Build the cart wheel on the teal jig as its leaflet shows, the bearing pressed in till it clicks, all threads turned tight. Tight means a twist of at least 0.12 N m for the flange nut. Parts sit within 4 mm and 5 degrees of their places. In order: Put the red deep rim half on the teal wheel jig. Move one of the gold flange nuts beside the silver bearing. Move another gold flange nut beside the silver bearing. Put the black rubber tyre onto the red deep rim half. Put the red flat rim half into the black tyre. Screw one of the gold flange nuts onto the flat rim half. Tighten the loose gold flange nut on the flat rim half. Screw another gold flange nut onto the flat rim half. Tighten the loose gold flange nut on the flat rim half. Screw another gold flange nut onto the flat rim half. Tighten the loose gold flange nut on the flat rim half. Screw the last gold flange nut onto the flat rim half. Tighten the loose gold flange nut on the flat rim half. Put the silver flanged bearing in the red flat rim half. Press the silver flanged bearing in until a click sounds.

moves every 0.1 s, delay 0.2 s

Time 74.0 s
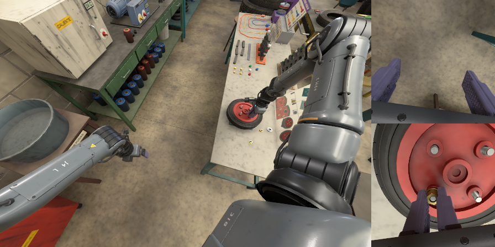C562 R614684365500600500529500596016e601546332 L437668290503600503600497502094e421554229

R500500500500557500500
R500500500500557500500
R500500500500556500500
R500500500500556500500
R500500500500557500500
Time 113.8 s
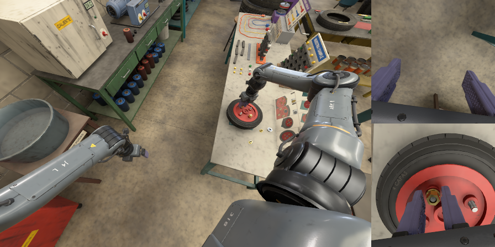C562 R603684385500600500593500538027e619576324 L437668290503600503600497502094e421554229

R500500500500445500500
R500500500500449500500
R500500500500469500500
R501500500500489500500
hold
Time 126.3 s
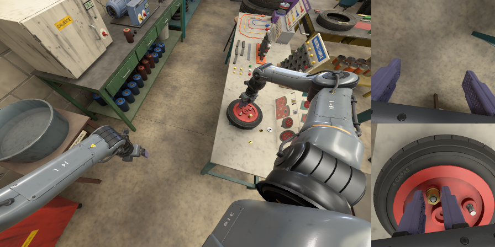C562 R602684385500600500588500547027e619576324 L437668290503600503600497502094e421554229

R500500500500446500500
R500500500500458500500
R500500500500480500500
R500500500500495500500
R500500500
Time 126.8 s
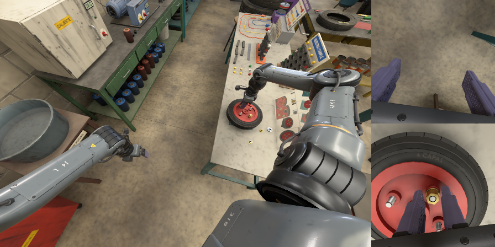C562 R603684385500600501519500598027e619575324 L437668290503600503600497502094e421554229

hold
R500500500500500500473
hold
hold
hold
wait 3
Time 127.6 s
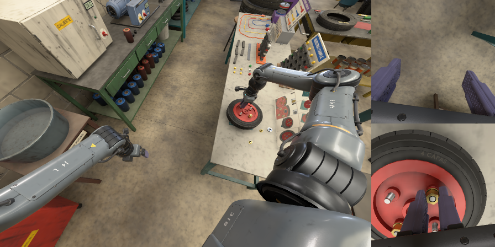C562 R603684385500600500517500599016e619575324 L437668290503600503600497502094e421554229

hold
R500500500500513500500
R500500501500535500500
R500500501500550500500
R500500501500554500500
R500500500500554500500
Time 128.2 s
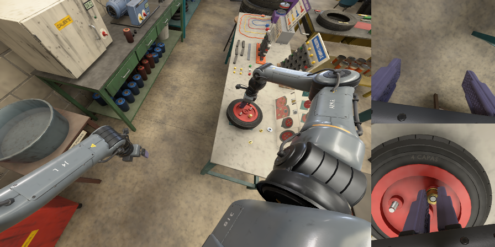C562 R603684385500600500559500581016e619575324 L437668290503600503600497502094e421554229

R500500500500555500500
R500500501500555500500
R500500501500555500500
R500500501500554500500
R500500500500554500500
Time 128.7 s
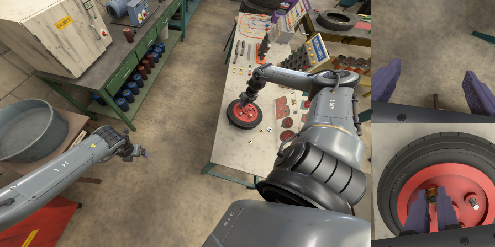C562 R602684385500600500599500490016e619576324 L437668290503600503600497502094e421554229

R500500500500555500500
R500500500500555500500e501506499
R500500501500555500500
R500500501500554500500
R500500500500555500500
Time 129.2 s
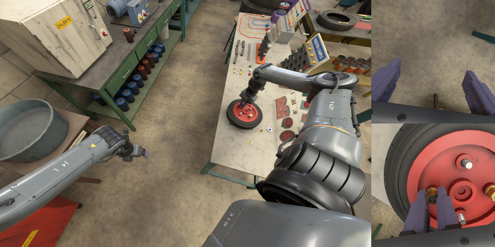C562 R602684385500600500541500409016e619578323 L436668290503600503600497502094e421554229

R500500500500555500500
R500500500500555500500e502513496
R500500501500554500500
R500500501500554500500
R500500501500555500500
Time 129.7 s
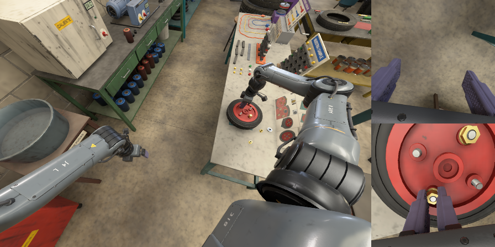C562 R603684385500600500442500419016e620584321 L436668290503600503600497502094e421554229

R500500500500543500500
R500500500500520500500
hold
hold
R500500500500500500511
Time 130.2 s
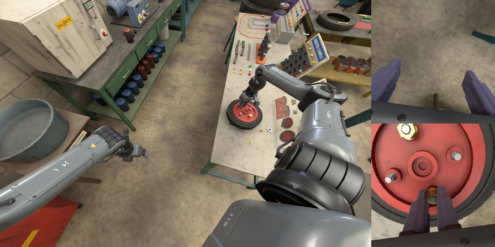C562 R603684385500600499406500466016e620588320 L437668290503600503600497502094e421554229

hold
hold
hold
R500500500500496500500
R500500500500476500500
R500500500500456500500
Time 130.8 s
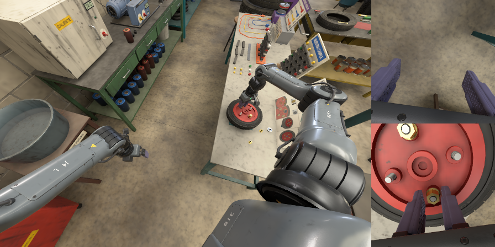C562 R603684385500600499407500464027e620588320 L437668290503600503600497502094e421554229

R500500501500447500500
R500500500500446500500
R500499500500446501500
R500500500500445501500
R500500501501445500500
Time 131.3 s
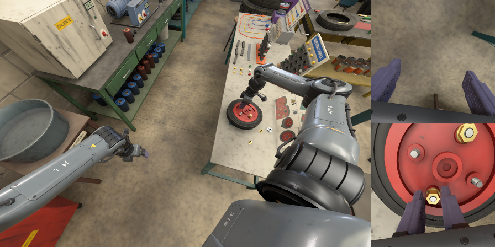C562 R603684385500600499475499403027e620582322 L437668290503600503600497502094e421554229

R500499501501445500500
R500500500500446500500
R500500500500446500500
R500500500500445500500
R500500500500445500500
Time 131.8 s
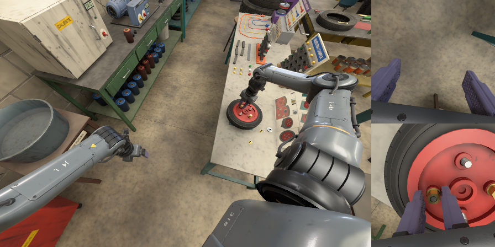C562 R603684385500600500572500430027e619578323 L437668290503600503600497502094e421554229

R500500500500446500500
R499500500500445500500
R500500500500445500500
R500500500500446500500
R500499501500446500500
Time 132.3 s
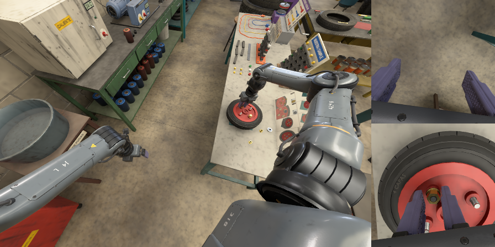C562 R602684385500600500596500528027e619577324 L436668290503600503600497502094e421554229

R500499501500445500500
R500500500500445500500
R500500500500449500500
R500500500500469500500
R500500500500489500500
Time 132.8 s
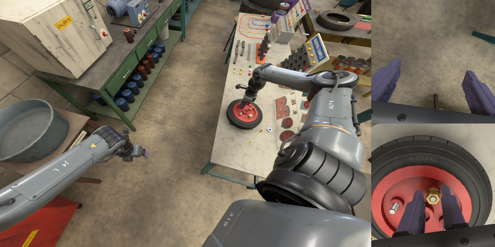C562 R602684385500600500526500596027e619576324 L437668290503600503600497502094e421554229

hold
hold
R500500500500501500473
hold
hold
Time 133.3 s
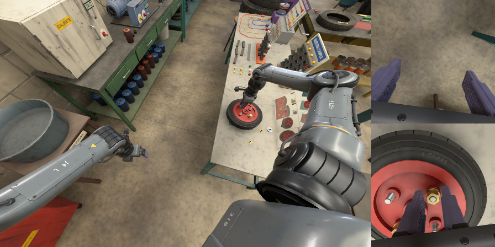C562 R602684385500600500517500599027e619576324 L437668290503600503600497502094e421554229

hold
hold
hold
R501500500500504500500
R501500500500523500500
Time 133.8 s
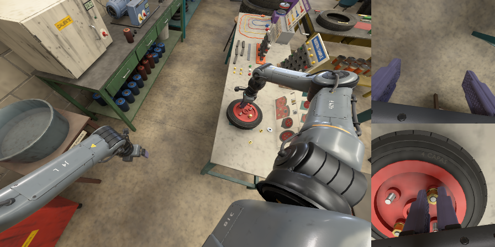C562 R602684385500600500517500598016e619576324 L437668290503600503600497502094e421554229

R500500500500544500500
R500500500500553500500
R500500500500554500500
R500500500500554500500
R500500500500555500500
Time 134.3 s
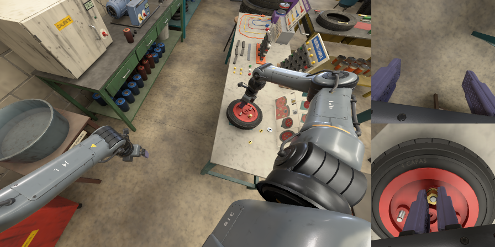C562 R602684385500600500581500559016e619577324 L436668290503600503600497502094e421554229

R500500500500555500500
R500500500500555500500
R500500500500555500500
R500500500500555500500
R500500500500554500500e502505497
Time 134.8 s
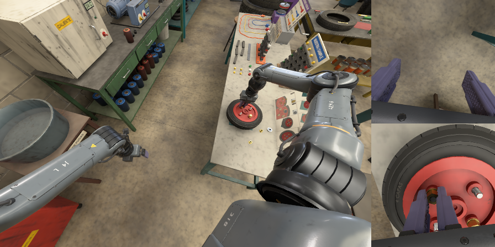C562 R603684385500600500591500459016e619577324 L437668290503600503600497502094e421554229

R500500500500555500500
R500500500500555500500
R500500500500554500500
R499500500500554500500
R499500500500555500500
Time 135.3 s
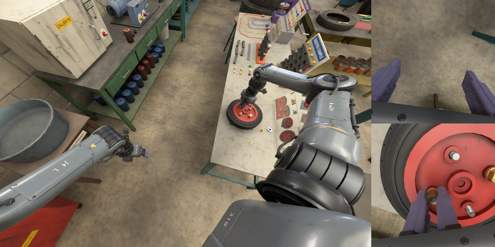C562 R603684385500600500511500401016e620580322 L437668290503600503600497502094e421554229

R499500501500555500500
R500500501500555500500
R500500501500555501500
R500500501500551501500
R500500501500531500500
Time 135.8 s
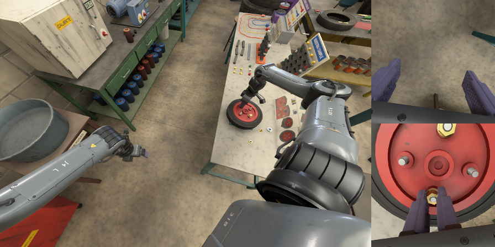C562 R603684385500600500419500441016e620586320 L436668290503600503600497502094e421554229

R500500501500511500500
hold
hold
R500500501501499500511
hold
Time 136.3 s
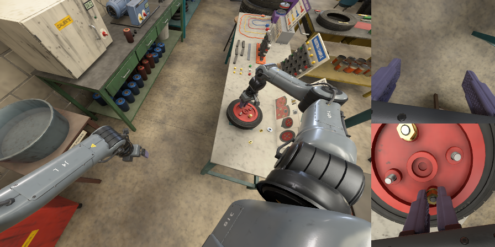C562 R603684385500600500406500466016e620589320 L436668290503600503600497502094e421554229

hold
hold
hold
hold
R500500500500497500500
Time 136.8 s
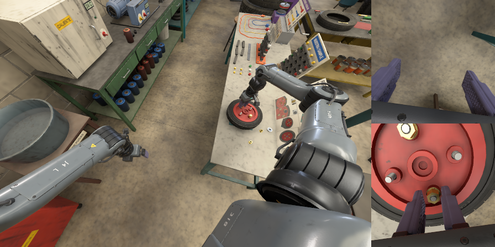C562 R603684385500600501406500466027e621588319 L437668290503600503600497502094e421554229

R500500500500481500500
R500500500500463500500
R500500500500456500500
R500499500500455500500
R500499500500455500500
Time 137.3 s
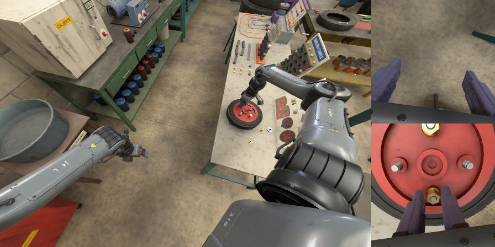C562 R603684385500600500431500427027e621585321 L437668290503600503600497502094e421554229

R500500500500458500500
R500500500500474500500
R500500500500491499500
hold
hold
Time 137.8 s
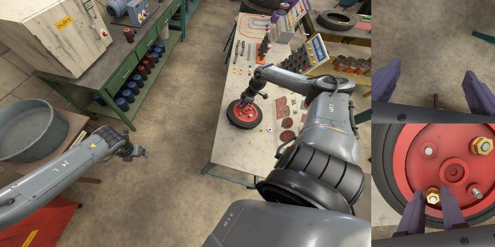C562 R603684385500600500483500401027e620581322 L437668290503600503600497502094e421554229

R500500500500500500473
hold
hold
hold
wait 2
R500500500500503500500
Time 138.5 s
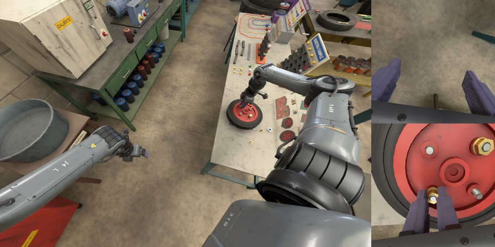C562 R602684385500600500483500401016e620581322 L437668290503600503600497502094e421554229

R500500500500519500500
R500500500500535500500
R500500500500542500500
R500500500500541501500
R500500500500527501500
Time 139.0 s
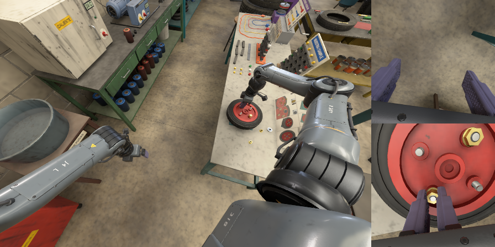C562 R602684385500600500450500413016e620584321 L437668290503600503600497502094e421554229

hold
hold
hold
R500500500500501500512
hold
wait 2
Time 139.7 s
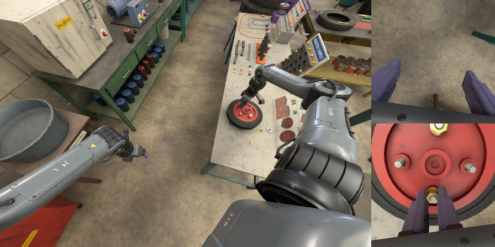C562 R602684385500600500426500432018e620585321 L437668290503600503600497502094e421554229

hold
hold
R500497500
R500493500
R502490499500496500500
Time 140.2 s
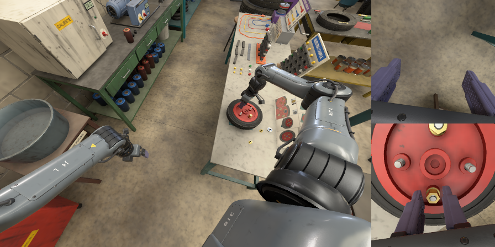C562 R602684385500600500426500433030e621585321 L437668290503600503600497502094e421554229

R504489495500489500500
R506489491500482500500
R511493485500469500500
R516497481500458500500
R519499478500452500500
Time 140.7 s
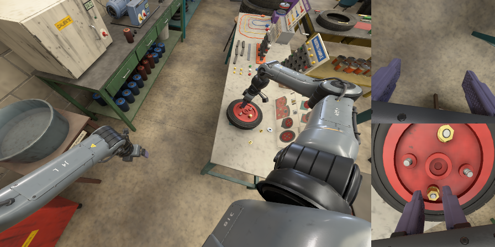C562 R605679382500600500442500418030e626584316 L436668290503600503600497502094e421554229

R519500478500450500500
R518501478500450500500
R518501478500450500500
R518500478500449500500
R519500478500449500500e513505474
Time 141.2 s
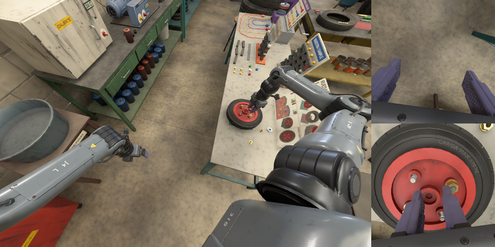C562 R615678370499600500531500405030e635588303 L436668290503600503600497502094e421554229

R519501478500450500500e511508475
R518501478500450500500
R518501478501449500500
R518502478500450500500e509501476
R518507478500452500500e506509477
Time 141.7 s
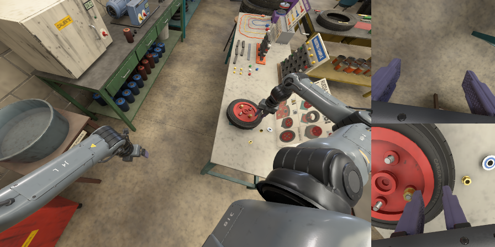C562 R625678358500600500596500471030e642588289 L436668290503600503600497502094e421554229

R516514480500454500500e505508478
R515522481500458500500e503508483
R513526485500464500500e500513485
R509522489500474500500e498514489
R505514493500484500500e498511492
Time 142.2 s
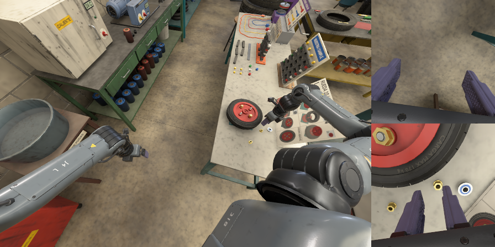C562 R634686347500600500584500554030e644593279 L437668290503600503600497502094e421554229

R503506497500492500500e499506496
hold
hold
hold
hold
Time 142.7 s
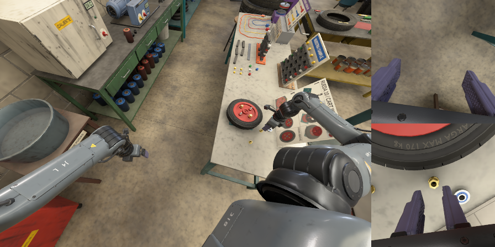C562 R637691344500600500571501570030e643596277 L437668290503600503600497502094e421554229

R500501500
R500505501500501500500
R500511501500502500500
R499519500501503500500
R499523500501503500500
R500522499500503500500
R500516501
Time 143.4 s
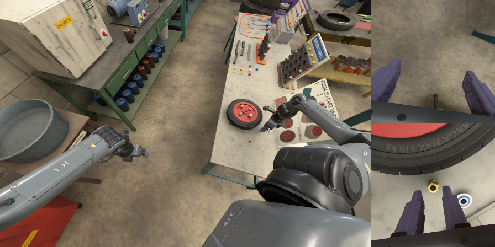C562 R636697344500600500573500568030e642600278 L437668290503600503600497502094e421554229

R500510501
R500505500
hold
R500501500
hold
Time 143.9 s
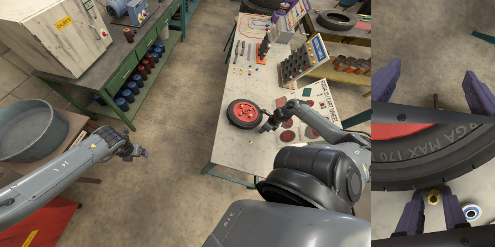C562 R636704345500600500575500567030e641602279 L437668290503600503600497502094e421554229

R500500500
hold
hold
R500500500500500500470
hold
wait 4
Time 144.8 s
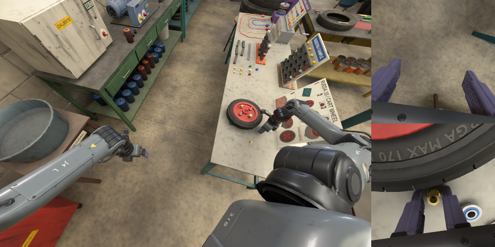C562 R636704345500600500575500567021e641602279 L437668290503600503600497502094e421554229

hold
hold
R500498500
R500495500
R499489501
R499479502500499500500
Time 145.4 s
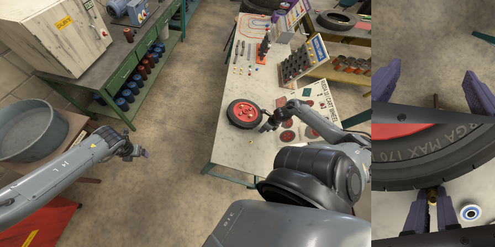C562 R636703345500600500575500567016e641601279 L437668290503600503600497502094e421554229

R498470505500497500500
R496463509499496500500e504487503
R493461514499494500500
R490465519500492500500
R486474526500489500500
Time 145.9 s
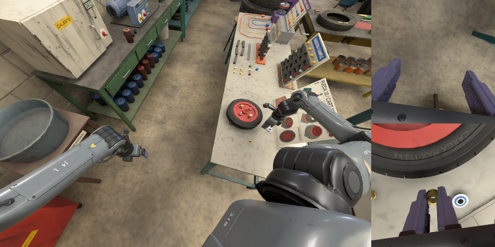C562 R634686349500600500570500571016e643595280 L437668290503600503600497502094e421554229

R482483535500486500500
R479491541500484500500
R479496541500483499500
R480501538500484500500
R482505533500485500500
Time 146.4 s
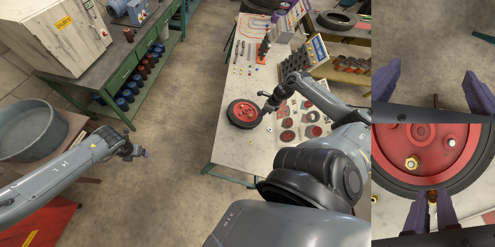C562 R624678367500600500549500587016e637587299 L437668290503600503600497502094e421554229

R486505526500489500500e481492528
R491503518501493500500e487497518
R496502510501496500500e493499509
hold
hold
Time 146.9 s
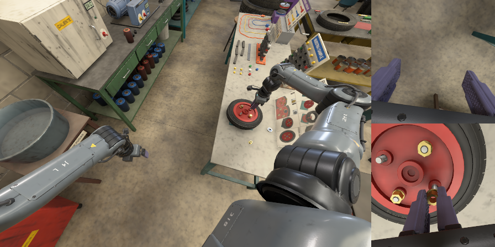C562 R618680380500600500532500595016e628583313 L437668290503600503600497502094e421554229

hold
hold
R499501501
R499503501
R500505501
R500507500
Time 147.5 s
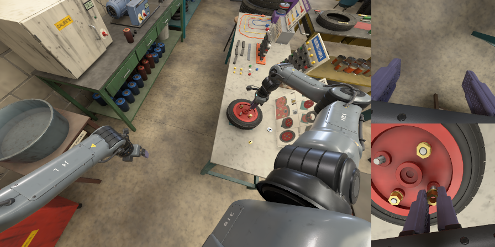C562 R618680380500600500532500595016e628583313 L437668290503600503600497502094e421554229

R500507500
R500509500
R500510499
R501510499
hold
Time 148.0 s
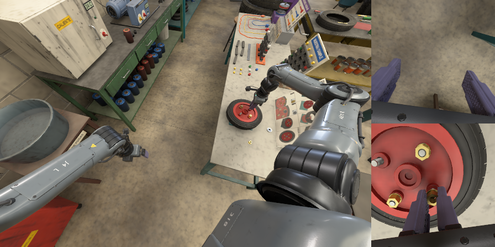C562 R617682381500600499531501595016e627583315 L437668291503600503600497502094e421554229

hold
R501507499
R501505499
R501501499
R501497499
R501495499
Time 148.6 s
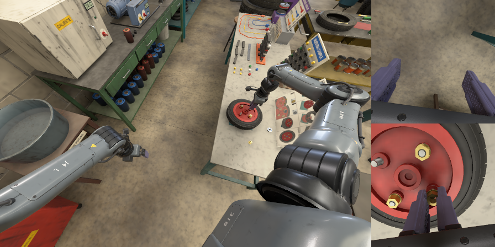C562 R618682381500600500531500595016e627583314 L437668290503600503600497502094e421554229

R500495500
hold
hold
R500499500
hold
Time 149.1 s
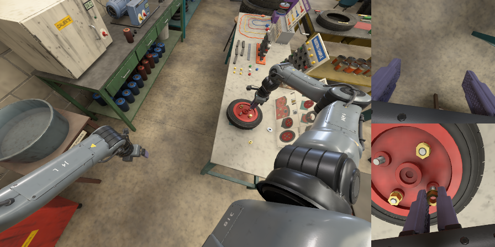C562 R618680380500600500532500595016e628583313 L436668290503600503600497502094e421554229

hold
R499501500
hold
R498503501
R499506501
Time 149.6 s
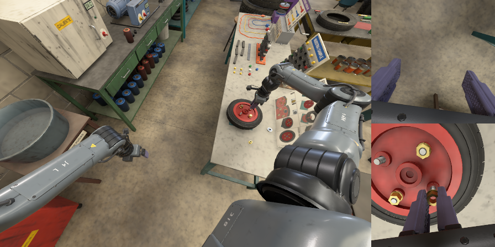C562 R618680380500600500532500595016e628583313 L437668290503600503600497502094e421554229

R500507500
R500507499
R500508499
R500509499
hold
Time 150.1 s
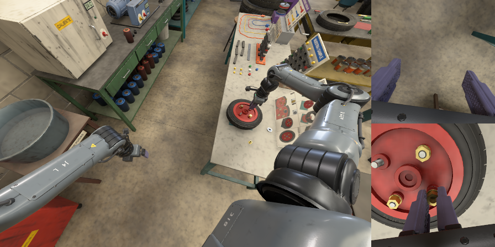C562 R617682381500600500531500595016e627583315 L437668291503600503600497502094e421554229

hold
R500508499
R500505499
R500501499
R500497499
R500495499
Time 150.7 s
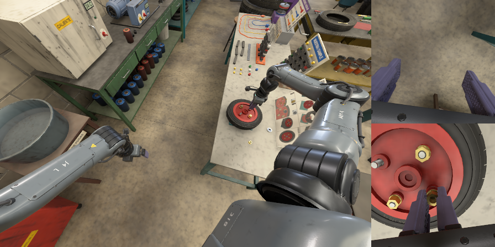C562 R617682381500600500531500595016e627583314 L437668290503600503600497502094e421554229

R501495500
R500497500
hold
hold
hold
